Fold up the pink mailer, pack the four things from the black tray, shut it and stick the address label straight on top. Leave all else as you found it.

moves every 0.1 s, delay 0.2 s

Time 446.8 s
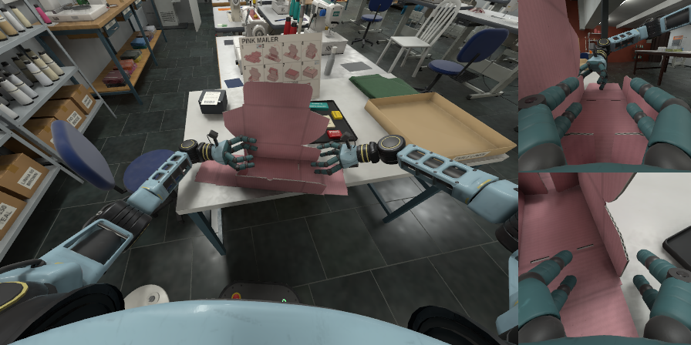C554 R557626357425557532540501592076t518454631i519546631m481546631r481454631e616569269 L494609349599490490490500401060t518538631i519462631m481462631r481538631e423600281 E503553

R480500478500481500500
R471499485500479500500
R469499490500482500500
R472499495i500497501 Lr500500499
R490500497i500497501
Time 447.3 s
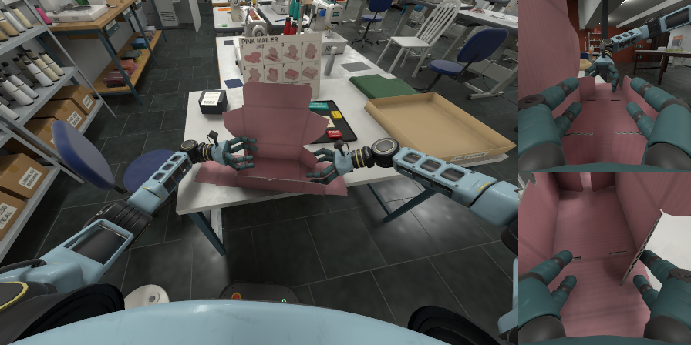C554 R549626346420557517520500598078t518454631i519548631m481546631r481454631e616569269 L494610349599490490490500401060t518538631i519462631m481462631r481538632e422600282 E503553

R514500496i500496501
R535500494i500497500
R545499493i500498500e510496489
R548500487i500499500e513493484 Lm500500501
R549500477i500501500
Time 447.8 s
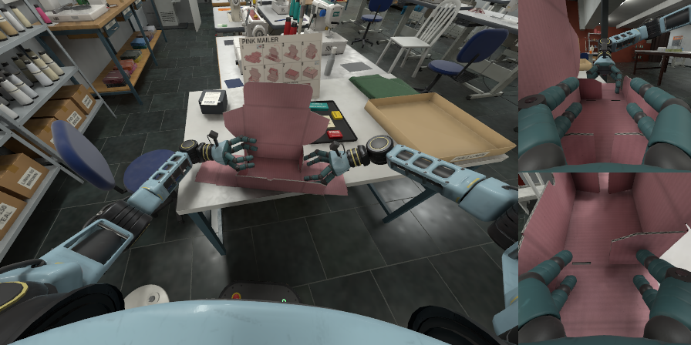C554 R548626344419557509511500599075t518454631i519545631m481546631r481454631e616570270 L494610349599490490490500401060t518538631i519462631m481462631r481538631e423600281 E503553

R540500465500501500500
R522500454499505500500
R498500459499509500500
R474499477499514500500i500501500 Lm500501499
R468499500500516500500
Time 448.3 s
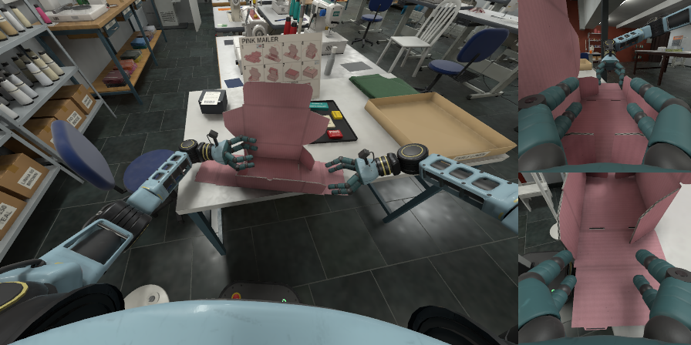C554 R566626334419557511513500599075t518454631i519545631m481546631r481454631e623566258 L494609349599490490490500401060t518538631i519462631m481462632r481538631e422600281 E503553

R478499518500516501500
R491499529500513501500
R497500533500509500500
R498500531500503500500
R495500524500497500500 Lm500499500r500500501
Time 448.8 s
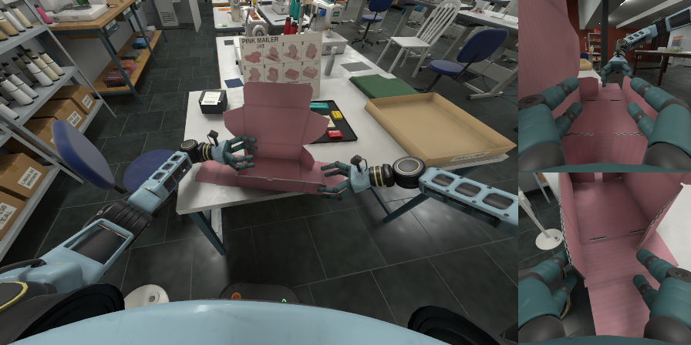C554 R558626333423557527533500594076t518454631i519546631m481546631r481454631e626565253 L494609349599490490490500401060t518538631i519462631m481463631r481538631e423600282 E503553

R490499517501489500500e486506528
R484499511501481500500t500502501e482506532
R483499507500480500500
R487499503
R493499501500494499500
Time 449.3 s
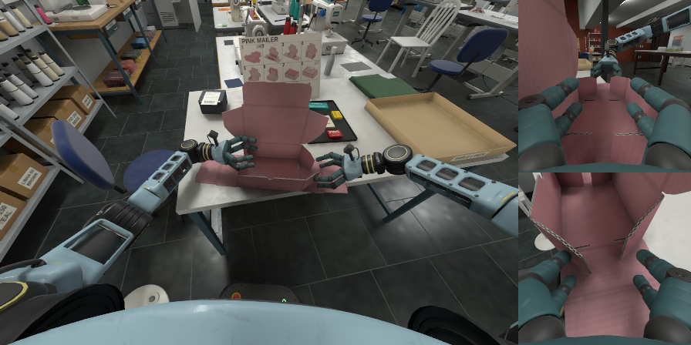C554 R555626343420557521525500597076t518453631i519546631m481546631r481454631e620568263 L494609349599490490490500401060t518538631i519462631m481462631r481538632e422600282 E503553

Lr500500499
hold
R498500499
R496500500500500500500t501497500i500503500m500503500r500497500
R486500505500496500500
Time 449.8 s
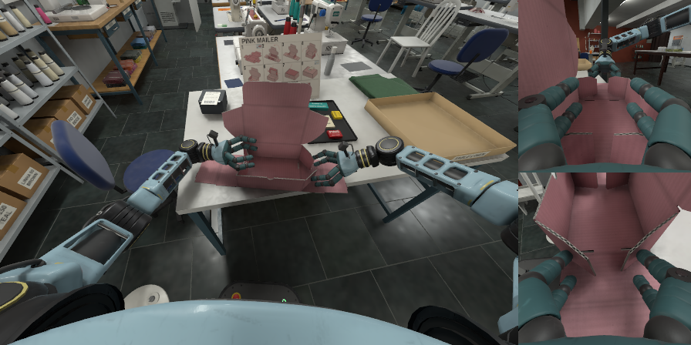C554 R552626343419557511513500599076t518454631i519546631m481546631r481454631e617569268 L494609349599490490490500401060t518538631i519462631m481462631r481538631e422600281 E503553

R474500511500493500500t501496500
R463500512500494500500 Lm500499501
R457500508
R455500505i500501500
R456499503t500502500i500496500m500496500r500504500e485501516
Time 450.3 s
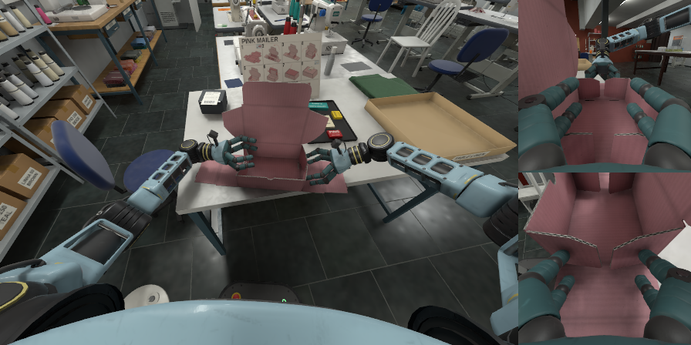C554 R547626345418557507508500600081t519451631i519548631m481549631r481451631e613570273 L494609349599490490490500401060t518538631i519462631m481462631r481538631e422600282 E503553

R466500502t499506500i500490500m500490500r500510500 Lm500501500
R478500501t499510500i500485500m500484500r500516500
Rt500507500i500491500m500490500r500510500
R499499500t500502500i500499500m500498500r500502500 Lm500501499
R514500498t500497500i500506500m500505500r500495500
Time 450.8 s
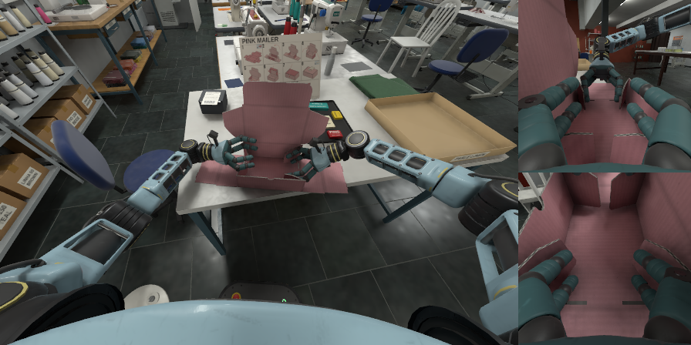C554 R531626347418557505507501600068t518456632i519540631m481541631r481459631e608571279 L494609349599490490490500401060t518538631i519462631m481461632r481538631e423600281 E503553

R530500497t500495500i500508500m500507500r500493500 Lm500501499
R545500496i500508500m500506500r500494500 Lr500500501
R553500495t500496500i500506500m500505500r500495500
R557500493i500505500m500504500r500496500e515495484
R555500491t500498500 Lr500499500
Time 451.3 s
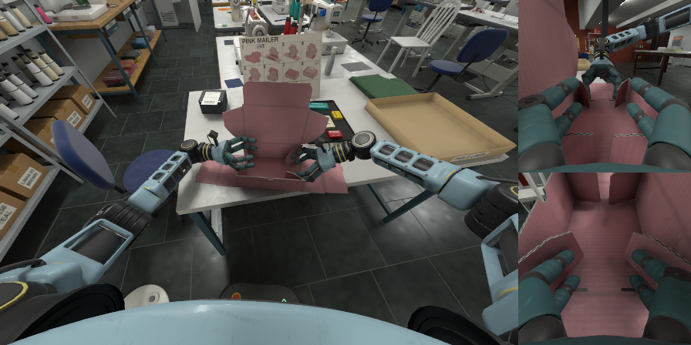C554 R538626347418557506507500600069t518456632i519541631m481542631r481458632e610571276 L494609349599490490490500401060t518538631i519462631m481462631r481538631e423600281 E503553

R539499492t500497500i500505500m500505500r500495500
Lm500500501
R507500498
hold
hold
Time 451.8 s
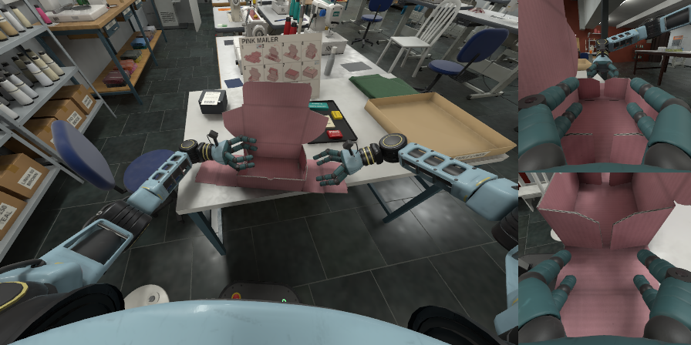C554 R557626344418557506507500600080t518452632i519548632m481548631r481452632e616570270 L494609349599490490490500401060t518538631i519462631m481462631r481538631e422600281 E503553

L500502499
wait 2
R498500500
hold
R498500500 Lr500500499
Lm500500499
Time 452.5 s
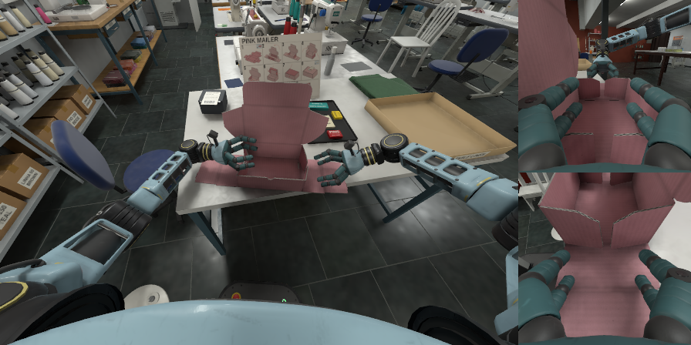C554 R557626344418557506507500600082t518451632i519549632m481549631r481451632e616570270 L494609349599490490490500401060t518538631i519462631m481462631r481538631e422600281 E503553

hold
hold
Rt500499500i500501500m500501500r500499500
Rt500495500i500505500m500505500r500495500
Rt500489500i500511500m500511500r500489500 Lm500499500
Rt500485500i500515500m500515500r500485500 Lr500500501
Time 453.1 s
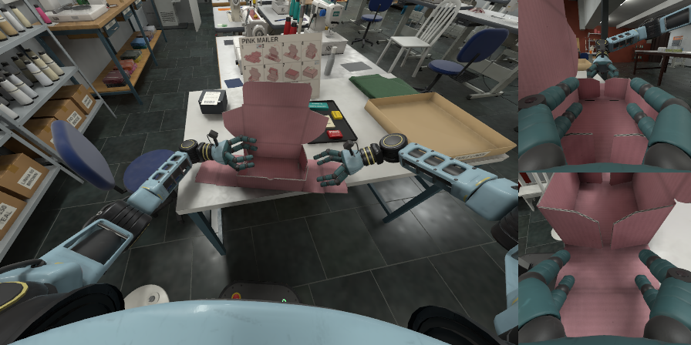C554 R557626344418557506507500600082t518451632i519549632m481549631r481451632e615570270 L494609349599490490490500401060t518538631i519462631m481462631r481538630e422600281 E503553

Rt500488499i500513499m500513499r500487499
Lm500499501
hold
Rt500499500
Ri500501500m500501500
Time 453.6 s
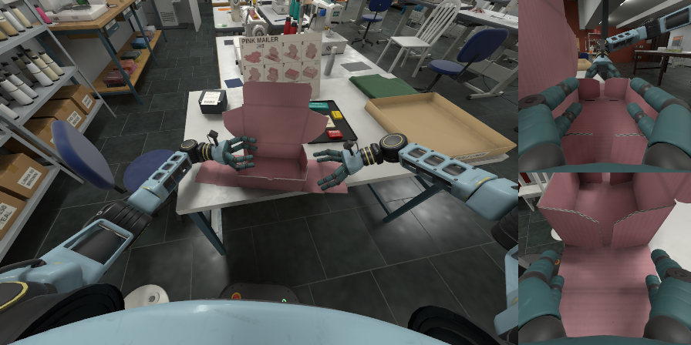C554 R557626344418557506507500600112t518435631i519564631m481564631r481436631e615570270 L494609349599490490490500401060t518538631i519462631m481462631r481538631e423600281 E503553

R501497497503498495500t500513500i500488500m500487500r500512500 L500504499m500501500
R503493492509496487500t500512500m500487500 L500505499
R505488488514494480500t500511500i500488500m500488500r500512500 L500506499
R507486486517493475500t500511500i500489500m500489500r500511500
R507486485518492474500t500511497i500489498m500488497r500511498
R507487485518492473500t500511494i500489494m500488493r500511494
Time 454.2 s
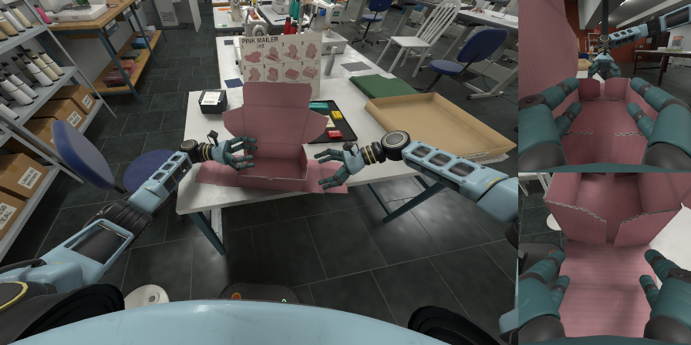C554 R558625342425566508503492600093t518446631i519555631m481554631r481446631e618566267 L494609349599490490490500401060t518538631i519462631m481462631r481538631e423600282 E503553

R507487485518492473500t500513486i500488488m500487487r500512488
R506487485518492473500t500512488i500487488m500488489r500513488 Lr500501499
R506488485518491474500t500507499i500487499m500488499r500513499
R506489485518491474500t500500498i500496495m500496495r500504495 Lm500500499
R507492484518492473500t500503495i500497494m500497494r500503494
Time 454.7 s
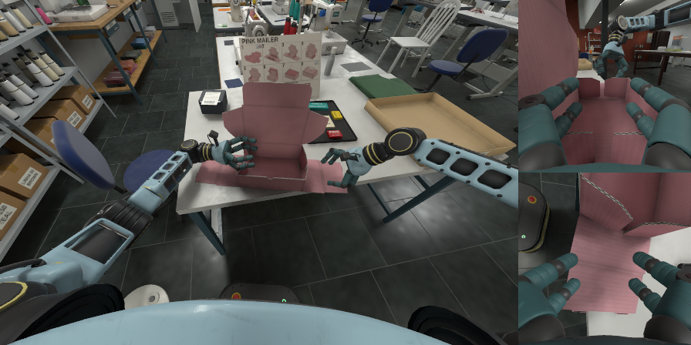C554 R561620337450584520486469594061t518463623i519540624m481538623r481460624e624558259 L494610350599490490490500401060t518538631i519462631m481462631r481537631e423600282 E503553

R507495482518492473500t500502494i500500494m500500494r500500494 Lr500502500
R508500479518493473500i500499496r500501496
R508508476518493473500t500508497i500488495m500488495r500512495 Lm500498500r500503500
R509516473517492473500t500500499i500500499m500500499r500500499
R509523470515492474500t500505498i500493498m500493497r500507498
